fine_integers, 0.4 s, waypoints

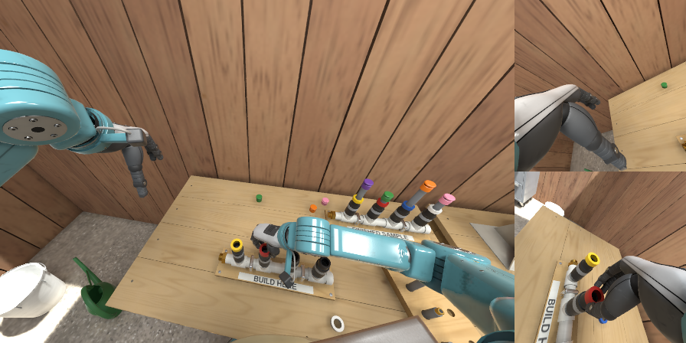R 338 -76 173, 0 0 -100, 78 63 0, 30, tips 15 23 125, 21 69 126, 3 67 126. L 441 172 439, 0 0 -100, -100 0 0, 96, tips 15 12 123, 21 -106 124, 4 -106 125. Base. Camera 122 -14 701, 72 -13 -68, -17 -98 0
33819,-7591,17265,13533,28312,-7,3001,1506,2291,12480,2101,6851,12560,350,6733,12572,44060,17248,43939,22216,-22202,-3,9600,1522,1199,12310,2116,-10567,12423,410,-10622,12529,0,0,0

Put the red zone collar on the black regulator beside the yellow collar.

34232,-7792,18825,13815,28169,-35,3837,1501,1832,12480,2103,7414,12557,346,7341,12574,44055,17234,43944,22216,-22204,-3,9600,1522,1199,12310,2116,-10567,12423,410,-10622,12529,4,-5,-2
